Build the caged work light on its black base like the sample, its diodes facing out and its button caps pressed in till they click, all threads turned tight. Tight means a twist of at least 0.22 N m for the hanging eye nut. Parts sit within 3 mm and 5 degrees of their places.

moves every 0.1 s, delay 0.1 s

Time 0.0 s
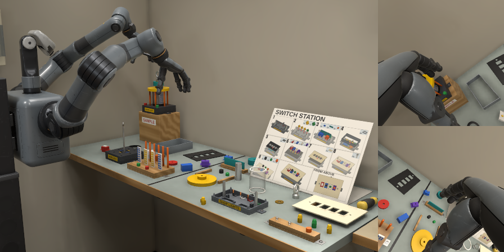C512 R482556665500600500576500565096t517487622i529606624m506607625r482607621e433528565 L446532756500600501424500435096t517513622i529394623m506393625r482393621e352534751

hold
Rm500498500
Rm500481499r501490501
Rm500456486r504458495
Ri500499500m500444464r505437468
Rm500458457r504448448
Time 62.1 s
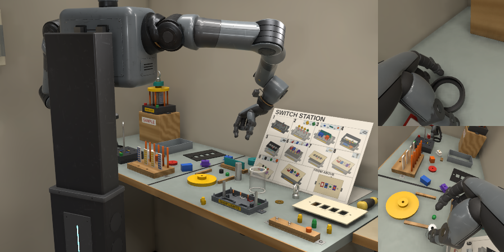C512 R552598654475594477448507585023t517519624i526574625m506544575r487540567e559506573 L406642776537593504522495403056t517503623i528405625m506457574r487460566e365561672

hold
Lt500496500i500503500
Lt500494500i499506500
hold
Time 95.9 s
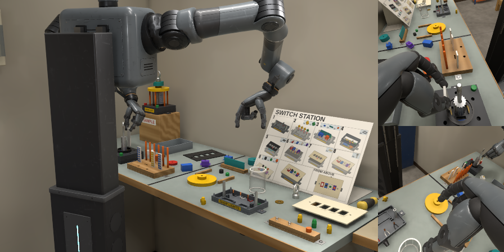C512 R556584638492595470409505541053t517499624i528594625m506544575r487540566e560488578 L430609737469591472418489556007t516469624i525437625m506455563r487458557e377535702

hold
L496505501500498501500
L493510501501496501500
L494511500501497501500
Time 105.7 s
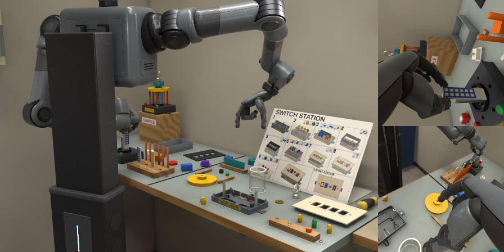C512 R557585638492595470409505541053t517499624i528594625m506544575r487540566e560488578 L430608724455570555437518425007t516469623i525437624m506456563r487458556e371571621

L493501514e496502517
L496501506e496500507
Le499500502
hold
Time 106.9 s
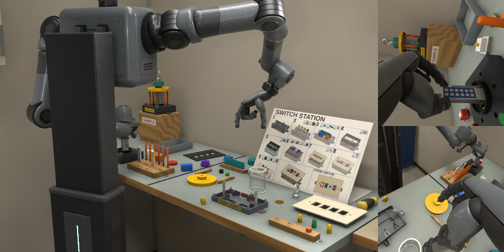C512 R556584638492595470409505541053t517499624i528594625m506544575r487540566e560488578 L429614728452568556441523423007t516469623i525437624m506456563r487458556e370571626

L500504500
hold
hold
hold
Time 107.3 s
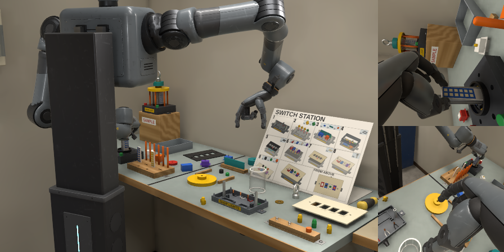C512 R557584637492595470409505541053t517499624i528594625m506544575r487540566e560488578 L429615728453567557441523423006t516469623i525437625m506456563r487458556e370571626

L499499500
L499495500
L499494500
L500494500
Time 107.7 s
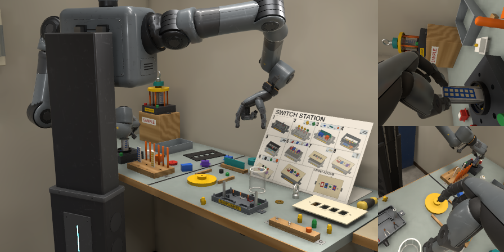C512 R557585638492595470409505541053t517499624i528594625m506544575r487540566e560488578 L429613728452568556441523423006t516469623i525437625m506456563r487458556e370571625

L500496500
hold
Lt504489498i499513496m500499500r500499500
hold
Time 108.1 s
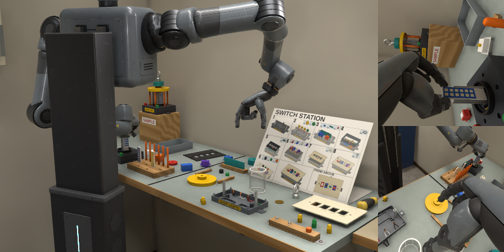C512 R557584638492595470409505541053t517499624i528594625m506544575r487540566e560488578 L429612728452568556441523423006t516469623i525437625m506456563r487458556e370571625

hold
L499503500501501499500
L499505501
L499505501500501499500
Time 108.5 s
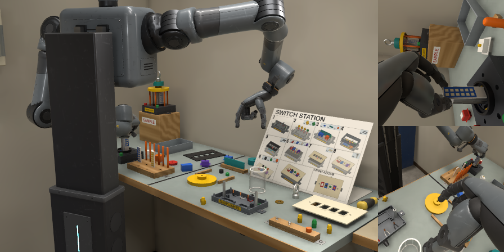C512 R557584638492595470409505541053t517499624i528594625m506544575r487540566e560488578 L428613728453568557440523423008t517470624i525438625m506455563r486457556e369571625

L500504501
L500505500
L500504500
L500504499
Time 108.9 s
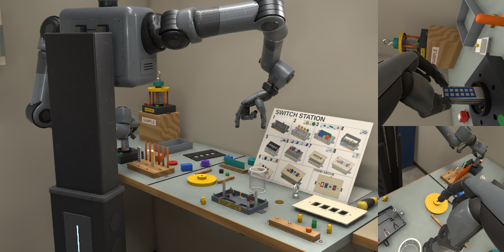C512 R557584638492595470409505541053t517499624i528594625m506544575r487540566e560488578 L429614729454568558440524424007t517470624i525438625m506455563r486457556e369571626

hold
hold
hold
L499500501
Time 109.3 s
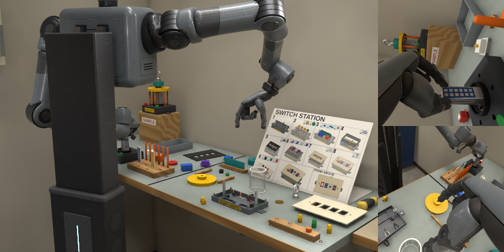C512 R557584637492595470409505541053t517499624i528594625m506544575r487540566e560488578 L429615728454568558440524424007t516470624i525438625m506455563r486457556e369571626

L499496501
L500495500
L500494500
L500496500
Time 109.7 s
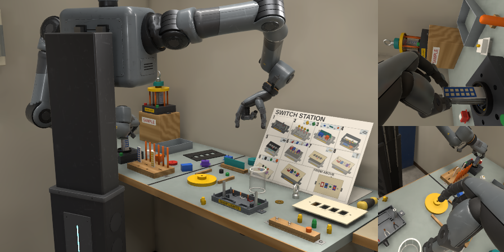C512 R557585638492595470409505541053t517499624i528594625m506544575r487540566e560488578 L429613729454568557440524424008t517470624i525438625m506455563r486457556e369571625

Lt502487496i499511496
hold
hold
L501501501498500503500
